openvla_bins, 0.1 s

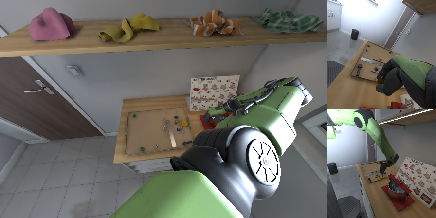R 317 84 761, -12 69 72, -98 -18 0, 14, tips 15 31 124, 24 59 125, 6 61 125, -10 43 56. Base. Head -41 53. Camera 825, 0 -61 -80

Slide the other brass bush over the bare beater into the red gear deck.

136 115 122 126 125 126 0 128 128 128 128 128 128 128 128 128 128 128 128 128 128 128 128 128
